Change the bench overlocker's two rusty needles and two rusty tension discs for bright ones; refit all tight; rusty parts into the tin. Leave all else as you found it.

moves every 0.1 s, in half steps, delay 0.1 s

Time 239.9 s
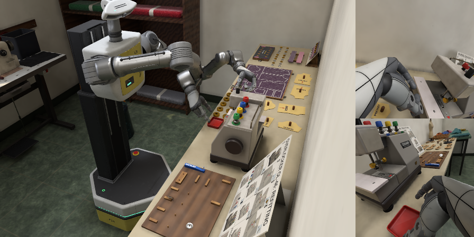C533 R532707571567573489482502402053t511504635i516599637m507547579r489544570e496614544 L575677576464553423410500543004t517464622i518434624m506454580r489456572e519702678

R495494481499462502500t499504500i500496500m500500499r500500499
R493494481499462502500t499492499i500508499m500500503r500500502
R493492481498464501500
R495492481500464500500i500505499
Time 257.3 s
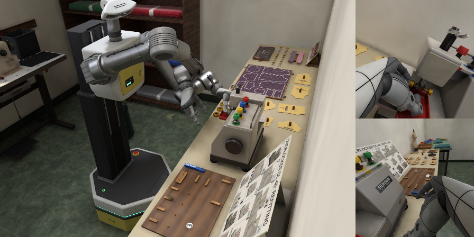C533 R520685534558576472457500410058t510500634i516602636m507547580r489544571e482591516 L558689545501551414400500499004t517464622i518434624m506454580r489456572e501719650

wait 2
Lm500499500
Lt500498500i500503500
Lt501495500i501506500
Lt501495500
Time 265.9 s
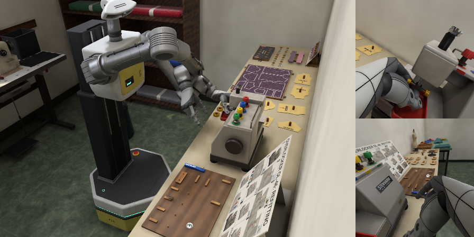C533 R520685534558576472457500410058t510500634i516602636m507547580r489544571e482591516 L558689543520551416403499477000t519454621i520444622m507453577r489457569e503717647

Lt503474485m500500497r500500497
Lt503474485m500500497r500500497
Lt502477488i504522485m500500497r500500497
Lt502480490i504519488m500500497r500499497
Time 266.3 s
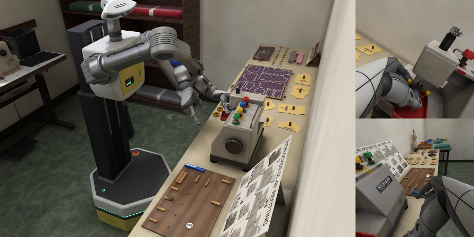C533 R520685534558576472457500410058t510500634i516602636m507547580r489544571e482591516 L558689544519551416403499477000t519453620i520445622m507453573r489456565e503717648

Lt501484493i503516491m500500497r500499497
Lt501488495i502513493m500499498
Lt500491496i501510495m500499500r500499500
Lt500492497i501509496m500500502r500499501
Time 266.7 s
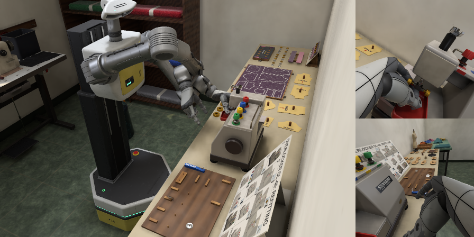C533 R520685534558576472457500410058t510500634i516602636m507547580r489544571e482591516 L558689544519551416403499477000t519454621i520444623m507452570r489455563e503717648

L497500497t500491496i502510495r500500502
L497502497t500490496
L495502497t500489495i502512494
L495502497t501488495
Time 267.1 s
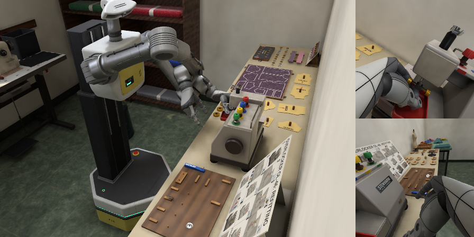C533 R520685534558576472457500410058t510500634i516602636m507547580r489544571e482591516 L558690544520551416403499477000t519453621i521445622m507453572r489455564e502717648

Lt501488495i502513493
L496500495t501487494i500514492
L496500495t501486493i500515491
L495502495t501485493i502515491
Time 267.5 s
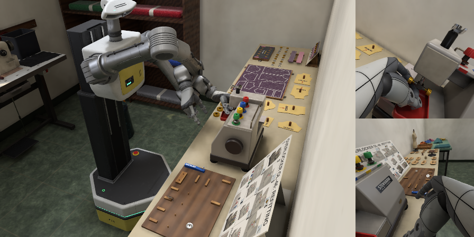C533 R520685534558576472457500410058t510500634i516602636m507547580r489544571e482591516 L558691544520551416403499477000t519453621i521445623m507452572r489455564e502717648

L497504497t502484493i503516490m500500499r500500499
L497504497t502483492i503517489
Lt502483492r500499499
Lt502482491i504518488
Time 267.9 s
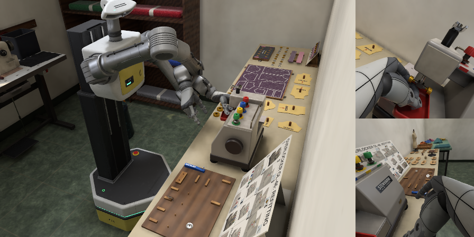C533 R520685534558576472457500410058t510500634i516602636m507547580r489544571e482591516 L558691544520551416403500477000t519453621i520445623m507452572r489455564e502718648

Lt502481491
Lt502481491m500500499
Lt502481491
Lt501488494i503512492m500500502r500501502
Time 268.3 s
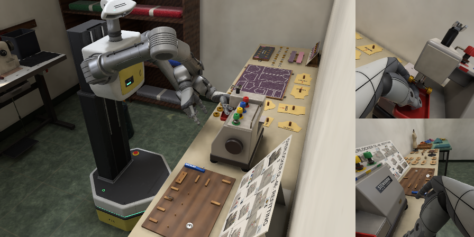C533 R520685534558576472457500410058t510500634i516602636m507547580r489544571e482591516 L558691544520551416403500477000t519454621i520445623m507452571r489455563e502717648

Lt499500499i500500498m500501506r500500502
Lt499508501i499491501m500500505r500503505
Lt499509501i499491501m500500503r501503505
Li499492502m499500504r501502505
